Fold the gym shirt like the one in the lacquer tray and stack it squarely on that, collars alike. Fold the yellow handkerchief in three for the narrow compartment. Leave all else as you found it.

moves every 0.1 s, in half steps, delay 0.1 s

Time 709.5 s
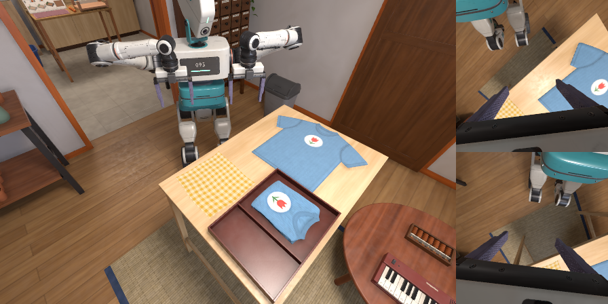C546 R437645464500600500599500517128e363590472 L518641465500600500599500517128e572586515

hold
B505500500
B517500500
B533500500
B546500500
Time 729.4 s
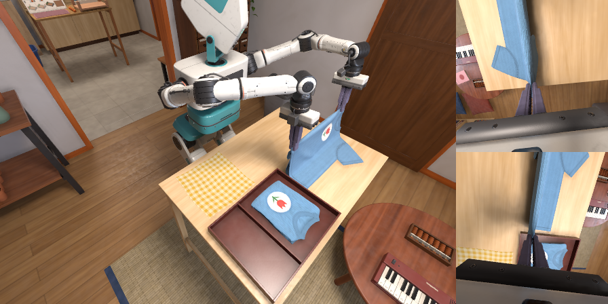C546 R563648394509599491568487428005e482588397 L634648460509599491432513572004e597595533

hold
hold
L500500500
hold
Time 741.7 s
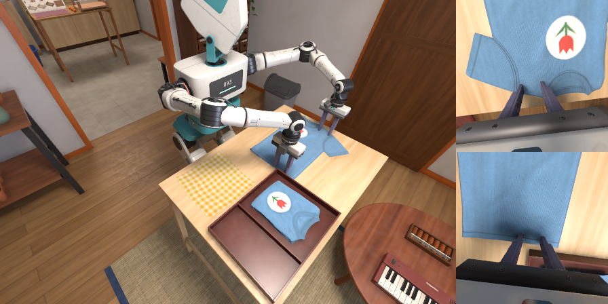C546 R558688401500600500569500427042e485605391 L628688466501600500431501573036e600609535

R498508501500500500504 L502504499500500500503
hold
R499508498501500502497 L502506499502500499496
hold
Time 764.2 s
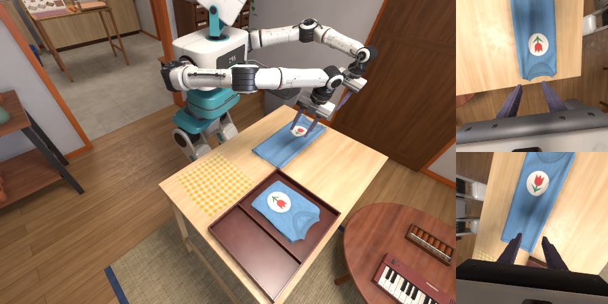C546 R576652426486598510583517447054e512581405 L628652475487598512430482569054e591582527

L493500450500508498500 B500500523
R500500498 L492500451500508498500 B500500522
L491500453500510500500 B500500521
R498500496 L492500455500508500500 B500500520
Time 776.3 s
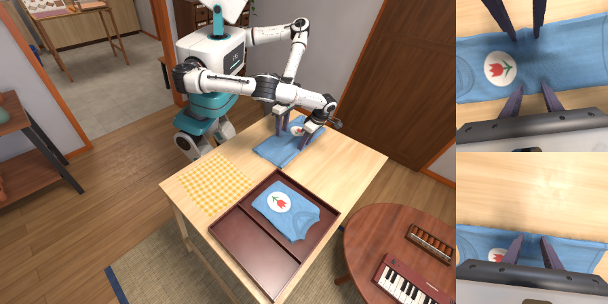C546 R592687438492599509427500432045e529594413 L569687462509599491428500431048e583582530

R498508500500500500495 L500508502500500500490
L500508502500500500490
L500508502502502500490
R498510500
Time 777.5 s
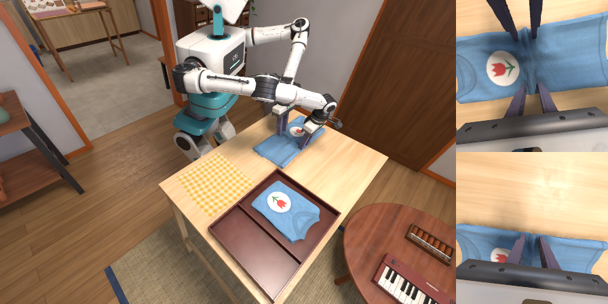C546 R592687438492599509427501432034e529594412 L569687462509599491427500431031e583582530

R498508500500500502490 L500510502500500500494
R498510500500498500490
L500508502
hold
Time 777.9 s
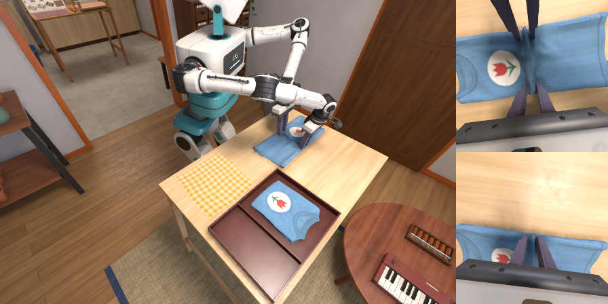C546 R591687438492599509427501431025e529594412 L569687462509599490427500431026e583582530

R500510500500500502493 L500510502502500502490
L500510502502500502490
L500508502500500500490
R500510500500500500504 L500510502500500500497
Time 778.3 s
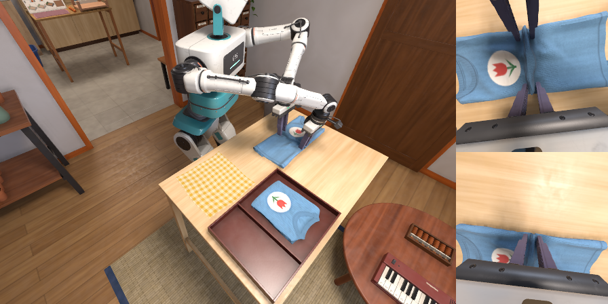C546 R591687438492599509427500432025e529595413 L569687462509599491428500431016e583582530

hold
R498512500 L500508502
R498510500500500500491 L500508502502500500490
R498510500500500502490 L500510502502500500490
R498512500500500502490 L500508502500500500490
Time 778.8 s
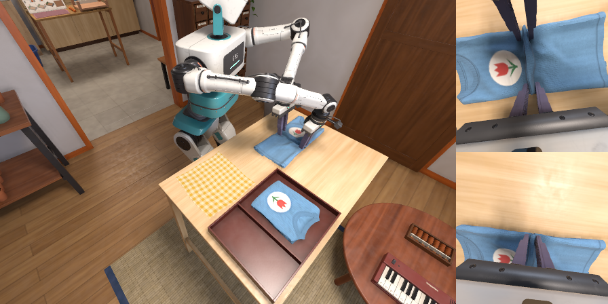C546 R592687438492599509427501432019e529595413 L569687462509599491428500431019e583582529

hold
R498510500 L500510502500502502495
R498510500500500500495 L500510502500502502495
R500510500500500500495 L500508502502500500495
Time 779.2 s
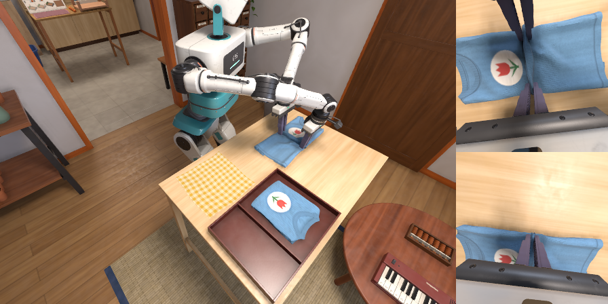C546 R591687438492599509427500432007e529594412 L569687462509599491427500432009e584582530

hold
R500512500
L500510502
hold
hold
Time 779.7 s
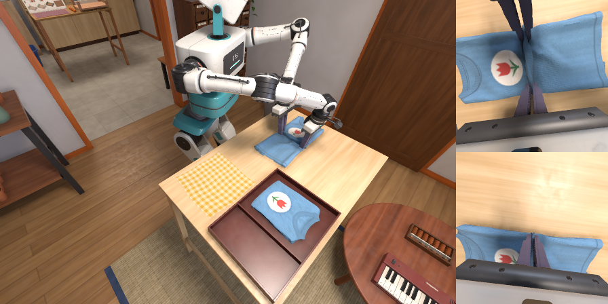C546 R591687438492599509427500432007e529595413 L569687462509599491427501431007e583582529

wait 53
R500504500 L500504502500500502500
R500498500500500502500 L500498502
R500490500 L500492502500500502500
R498484502 L498486502
R498478500 L498480500
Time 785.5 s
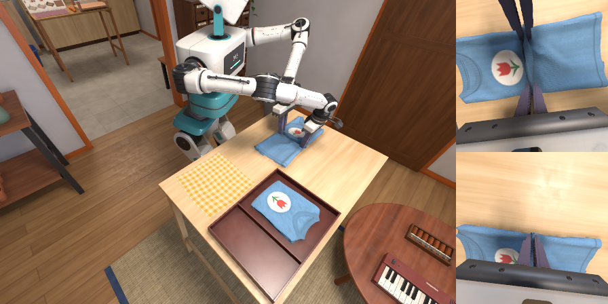C546 R591686438491599509427500432007e529593412 L569686462508599491427500431007e583581531

R500474500 L500474500
R502470500 L502470500
R500468500 L500468500
R500464500 L500466500
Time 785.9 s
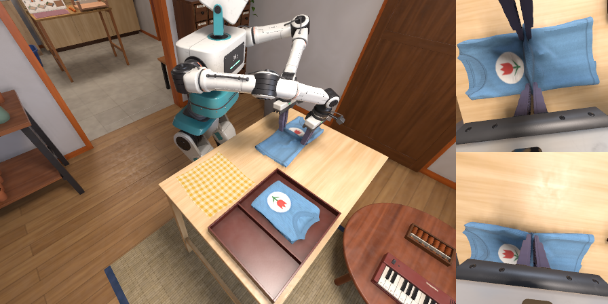C546 R591680438491599509427500432007e528589412 L569680462508599491427500431007e583578533

R500462500 L500462500
R500460500 L500458500
R500456500 L500456500
R500454500 L498456500
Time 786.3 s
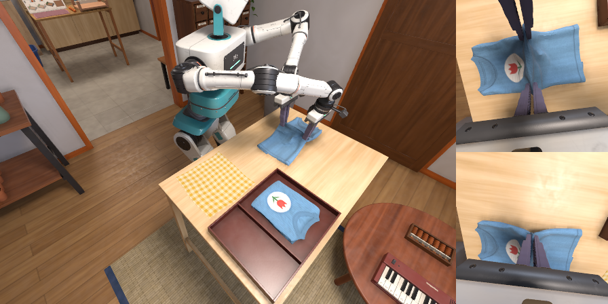C546 R591671438491599509427500432007e527584411 L569671462508599491427500431007e582574535

R500452500 L500452500
R500452500 L500452500
R500452500 L500450500e490474510
R500450500 L500450500e488472510
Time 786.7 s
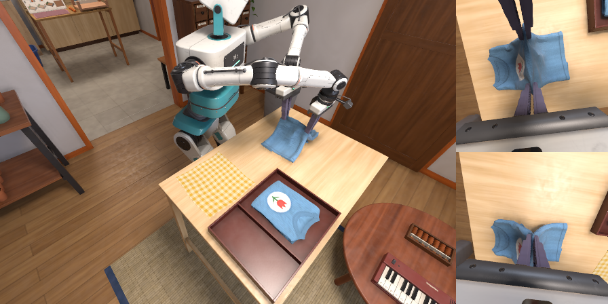C546 R591660438491599509427500432007e526579411 L569660462508599491427500431007e580568538

R498448500 L500450500
R500448500 L500450500
R500452500 L500450500
R500452502 L500452500
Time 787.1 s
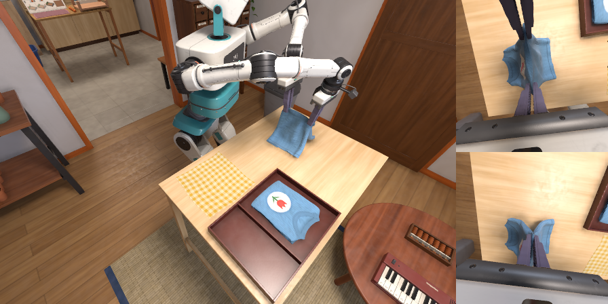C546 R591649438491599509427500432007e525574412 L569649462508599491427500431007e578564540

R500452500 L500454500
R500454500 L500454500
R500458500 L500456500
R500460500 L500460500
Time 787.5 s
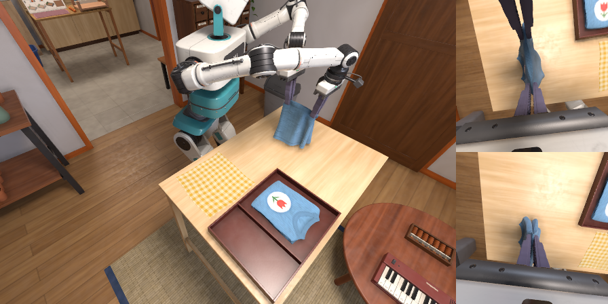C546 R591638438491599509427500432007e524571414 L569638462508599491427500431007e576560542

R498462500 L500462500
R498464500 L500464500
R500468500 L500468500
R498472500 L498472500500502500500
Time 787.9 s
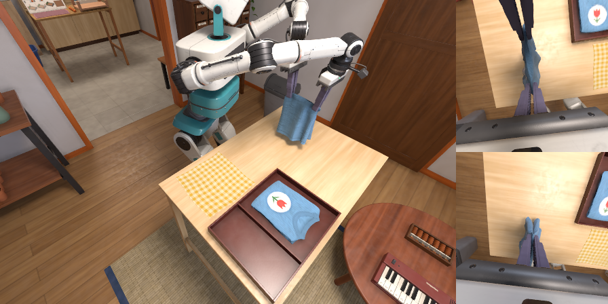C546 R591630438491599509427500432007e524568416 L569630463508599491427500431007e575557543

R496474500500502500500 L498474500
R494476498500504500500 L496476502500504500500
R490478496500506500500 L494478502500506500500
R490480496500506500500 L496480500500506500500
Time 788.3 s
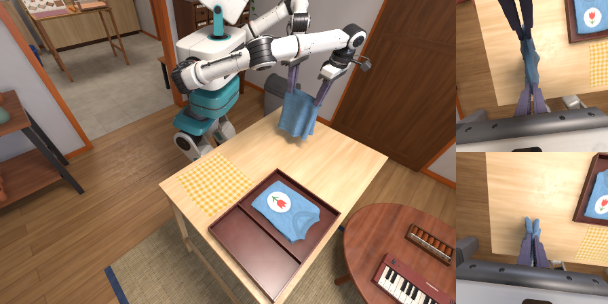C546 R590624438492599509426500433007e522565416 L568624463508599491426500433007e574556543

R490482498500506500500 L496482500500504500500e492488502
R494488498 L496490500
L498496500
hold
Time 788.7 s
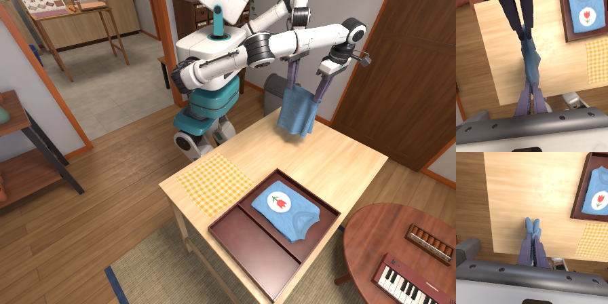C546 R588621437492599509424500435007e521564415 L567621463508599491424500435007e573554543

hold
hold
hold
hold
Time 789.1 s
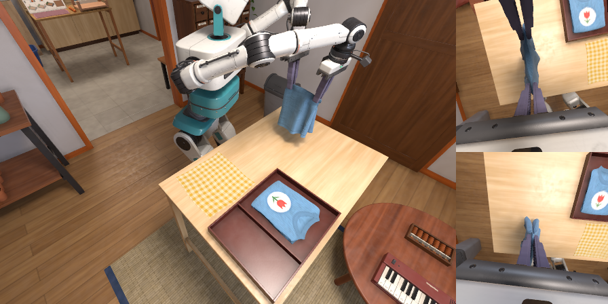C546 R588621437492599509424500435007e521564415 L567621463508599491424500435007e573554543

L500500500500502500500
hold
hold
hold
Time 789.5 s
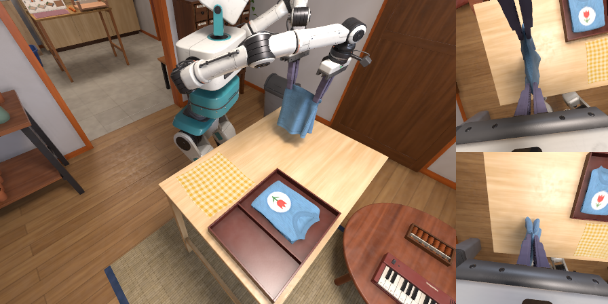C546 R588621437492599509424500435007e521564415 L567621463508599491423500436007e573554543

hold
hold
hold
hold
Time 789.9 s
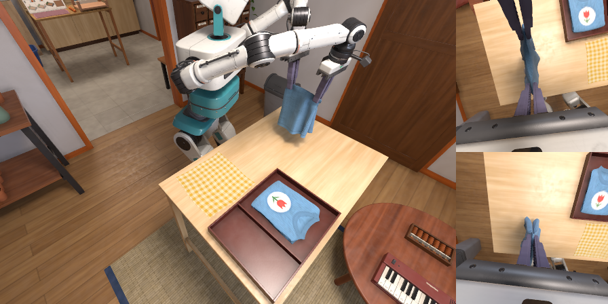C546 R588621437492599509424500435007e521564415 L567621463508599491423500436007e573554543

hold
hold
hold
B500500499
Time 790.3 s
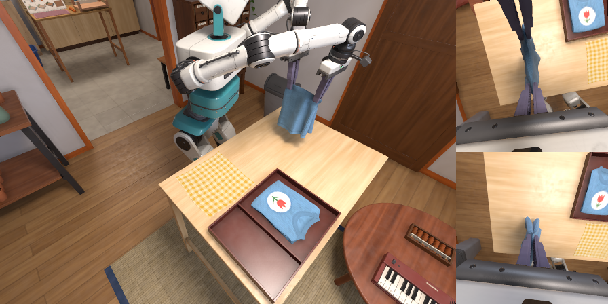C546 R588621437492599509424500435007e521564415 L567621463508599491423500436007e573554543

B500500491
B500500478
R498500498 B500500464
B500500452
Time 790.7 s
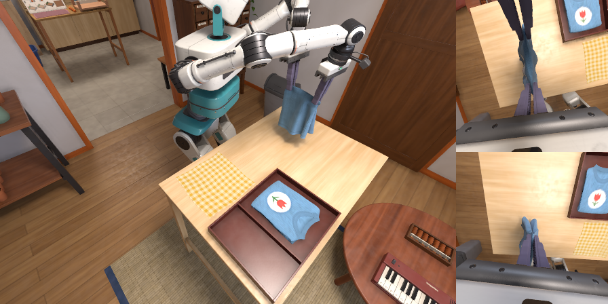C546 R584621430492599510420500440007e516564412 L565621457507599490420500441007e576554537

R498500498500502500500 L498500498 B500500442
B500500435
R500500498 L500500498 B500500430
B500500427
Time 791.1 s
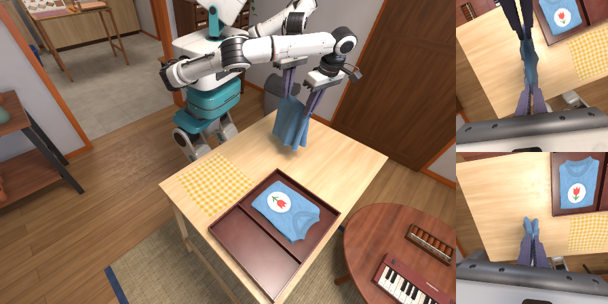C546 R569621409495599511409500458007e498563404 L555621439505599489410500457007e581554516

B500500428
B500500431
B500500437
B500500446
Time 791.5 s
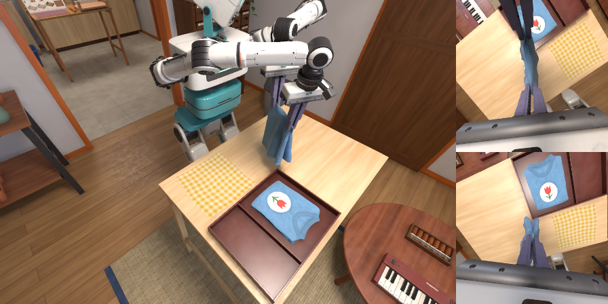C546 R548621390497599512403500478007e477563401 L540621423503599489403500477007e582554492

B500500457
B500500469
R501500502 L501500502 B500500482
hold
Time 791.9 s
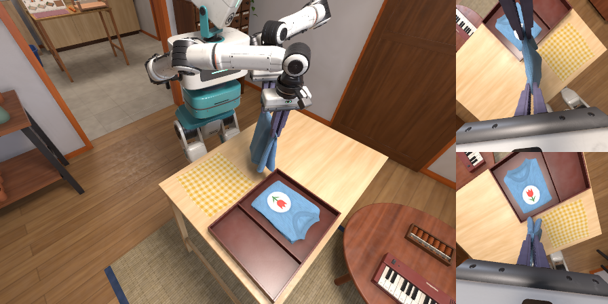C546 R536621383499599512401500488007e467563401 L532621416501599488401500487007e581554481

R504500502
hold
hold
L500500500
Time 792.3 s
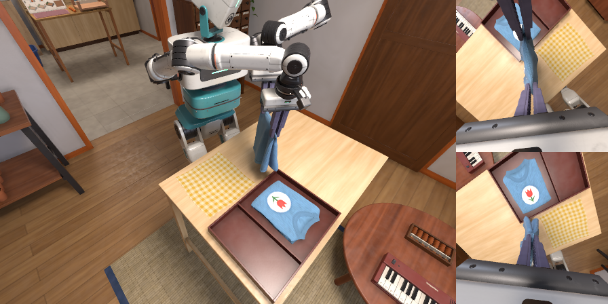C546 R537621384498599512401500488007e468564401 L533621417501599488401500487007e581554481

hold
hold
hold
hold
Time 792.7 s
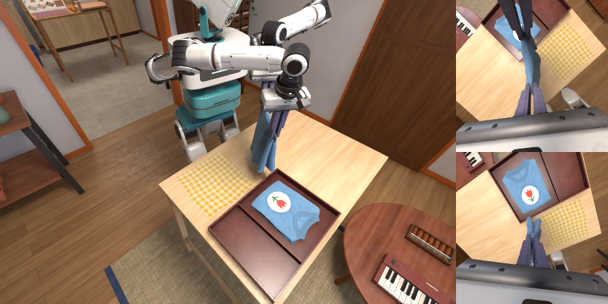C546 R537621384498599512401500488007e468564401 L533621417501599488401500487007e581554481

hold
hold
hold
hold
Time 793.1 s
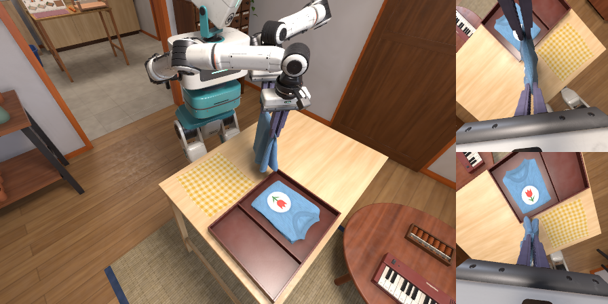C546 R537621383498599512401500488007e468564401 L533621417501599488401500487007e581554481

hold
hold
hold
hold
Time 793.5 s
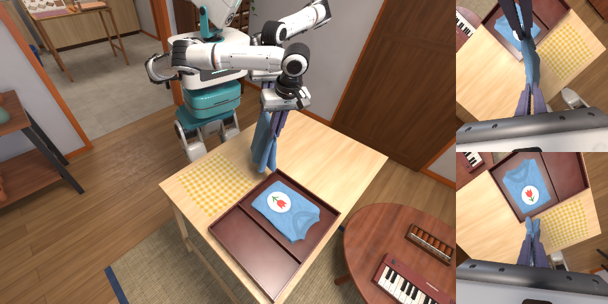C546 R537621383498599512401500488007e468564401 L533621417501599488401500487007e581554481

hold
hold
R501500497 L502500499
R500498486499506498500 L505498489499506498500
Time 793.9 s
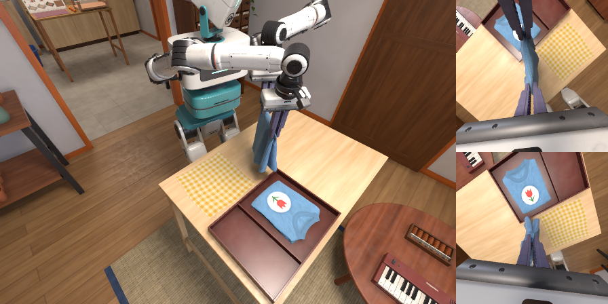C546 R537621383498599512401500488007e468564401 L533621416501599488401500487007e581554481

R498496475501512497500 L509498482501512497500
R499496469502514496500 L512496475501514494500
R499496469499512496500 L514496474499514496500
R498494472499512496500 L514496474499514496500
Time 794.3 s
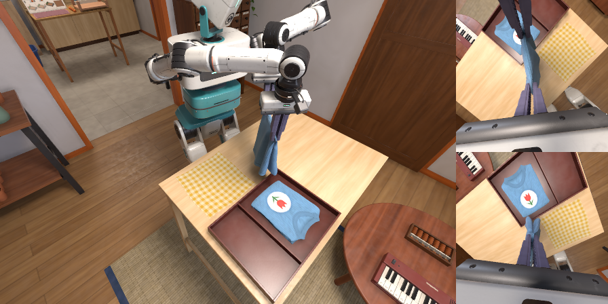C546 R536621377502599512400503497007e468565400 L535620411503599488400503497007e580555478

R501494473499514496500 L516496473499512496500
R500498471499514496500 L514496471499512496500
R500498471499512496500 L516496473500514493500
R501496473500512493500 L517496472500514493500
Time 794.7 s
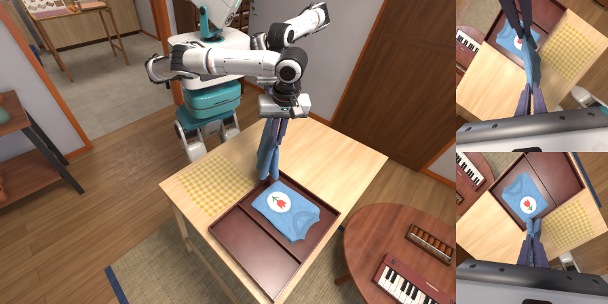C546 R536620371507599512400506506007e467566399 L539619405506599488400507507007e578557475

R501496473500512493500 L517498472498512494500
R503496472498512494500 L517498472498512494500
R504498473498514494500 L517496472498512494500
R504498473498514494500 L517498472498512494500
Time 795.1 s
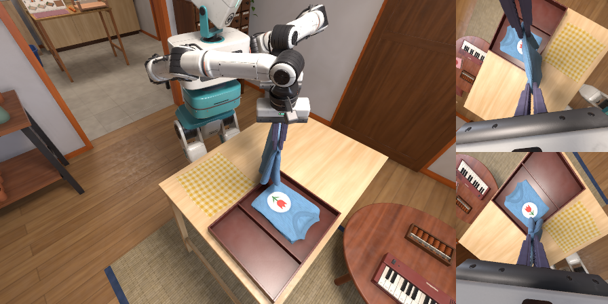C546 R537619365513599510402511516007e466567398 L543619399509599486402511516007e576558472

R504498473498512494500 L518498469497514492500
R506498472497512492500 L519498471497514492500
R506500472497512492500 L519500471497512492500
R506500472497512492500 L521500469499512491500
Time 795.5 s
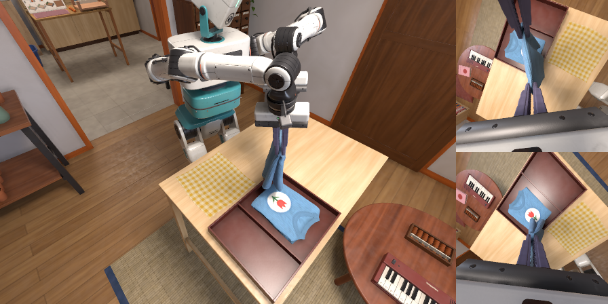C546 R538619359519598507405517525007e465568397 L547619392513598484405517525007e574559469

R506500472497514492500 L519500468499512491500
R507498471498514489500 L521498467496514491500
R508498473498512489500 L522498468495514489500
R508500473495514489500 L524500467495514489500
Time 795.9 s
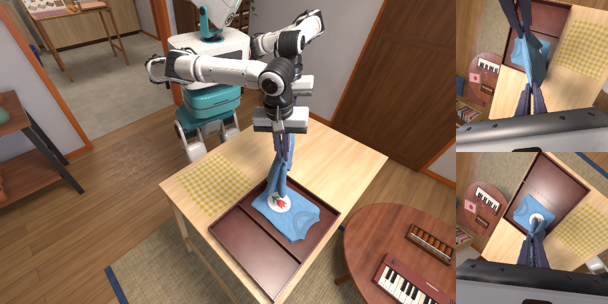C546 R540619353526596504409524533007e463569395 L551618385518596481409524534007e572560466

R509500470495514489500 L524500464495514489500
R509498470495514489500 L524500464495514489500
R512500471494514487500 L524500464494512487500
R512498471494512487500 L524500464492512488500
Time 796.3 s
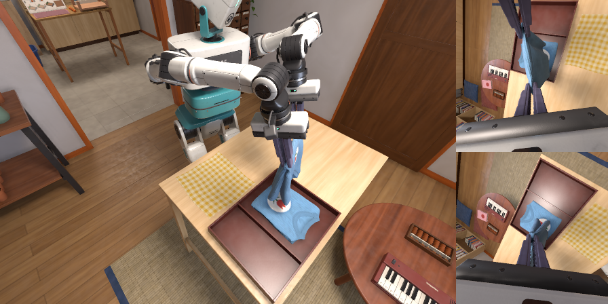C546 R542619347535594496415533542007e458568393 L557619377524594475415533542007e570562463

R510498472494512487500 L524500464492514488500
R513500472492514488500 L524500464492514488500e494500494
R512500471492514488500 L523500466494512487500
R511500473492512488500 L524498467492512488500
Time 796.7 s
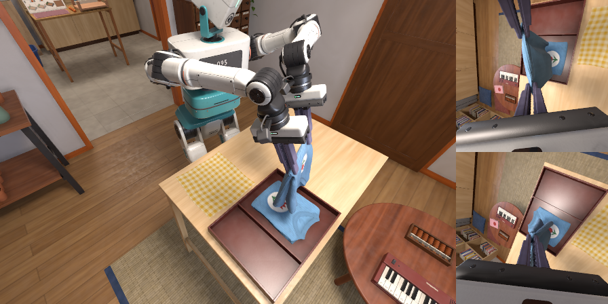C546 R544619340542590488423543547007e455568391 L562619369530590468423542548007e568563461

R511500473493512490500 L522500468492512488500
R512500478493510490500 L523498470493510490500
R513500479493508490500 L522498471493510490500
R510498479493510490500 L520500472492510491500
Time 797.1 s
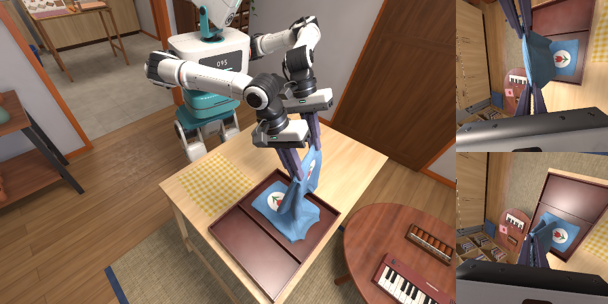C546 R547619335548585480430551551007e452568390 L567619363533586461431551551007e568564460

R511500481494510492500 L519500475493508493500
R512500482496508493500 L519500478496508493500
R511502483496506493500 L517500479494508492500
R511502483496506493500 L517502479493506493500
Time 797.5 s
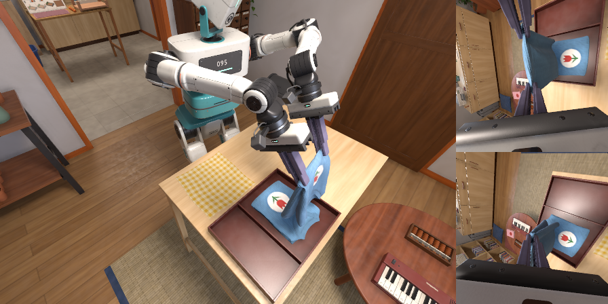C546 R549619331551582474437556553007e452568390 L571619357535582455437556553007e569566460

R509502484494508494500 L516500480494506494500
R512502485494506494500 L516502480496506493500
R512502485496506493500 L517504482496506493500
R509504484496506493500 L514504481495506496500
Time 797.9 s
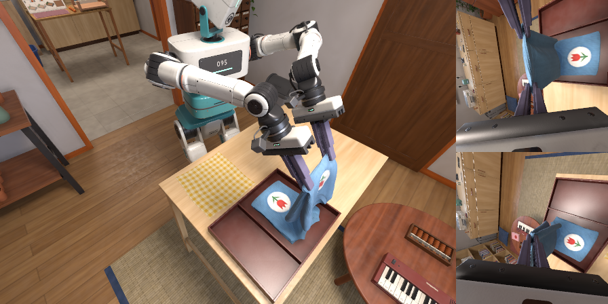C546 R552619328553579468442561554007e453569390 L575619353537578450442561554007e569568459

R508504487494506494500 L515504483495506496500
R508502487495506496500 L515504483494506494500
R508502487495504496500 L513504484496506493500
R508506487497504495500 L512504485497504495500
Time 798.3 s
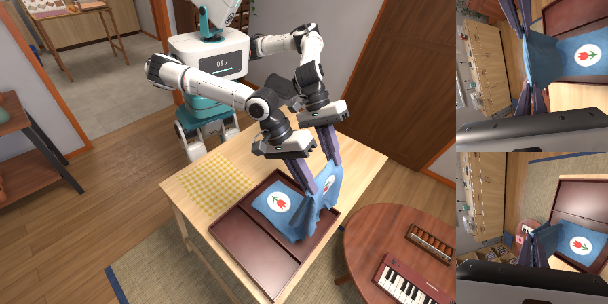C546 R554620325554575463446565553007e453570390 L578620349537575446446565554007e570570459

R509506489497504495500 L512504485495504496500
R509504489495504496500 L513504487495504496500
R509504492496504498500 L512506489
R504504495499502498500 L506502494499502498500
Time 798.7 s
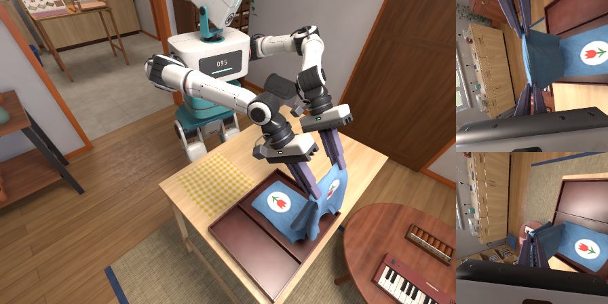C546 R556621323555573460449568553007e455571390 L581622346538573443449568553007e571571458

hold
L500498500499500498500
hold
hold
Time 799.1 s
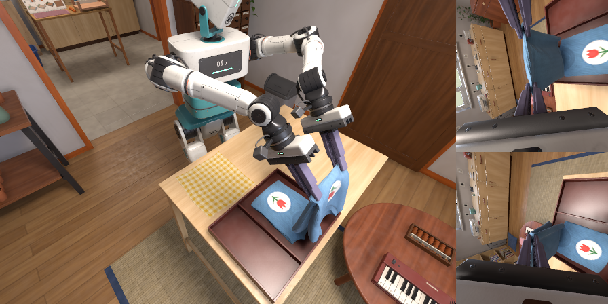C546 R556622322555573460449568553007e455571390 L581622346538573443450568553007e571571458

hold
hold
hold
hold
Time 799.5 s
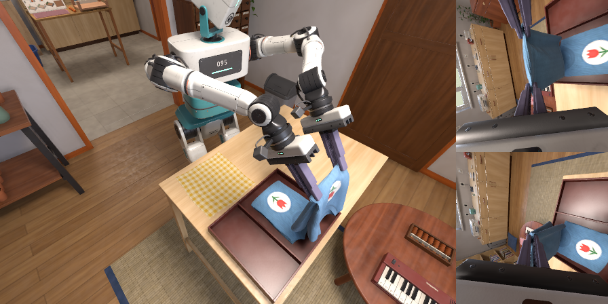C546 R556622322555573460449568553007e455571390 L580622346538573443450568553007e571571458

hold
hold
hold
hold
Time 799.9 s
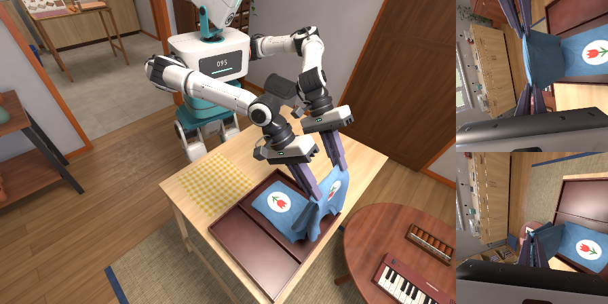C546 R556622322555573460450568553007e455571390 L580622346538573443450568553007e571571458

hold
hold
hold
hold
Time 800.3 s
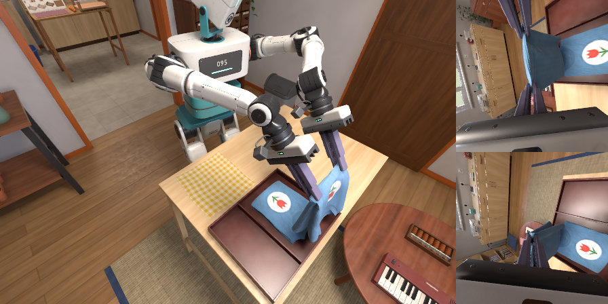C546 R556622322555573460450568553007e455571390 L580622346538573443450568553007e571571458

hold
hold
hold
R502502499 L502502499
R504510495 L504510495
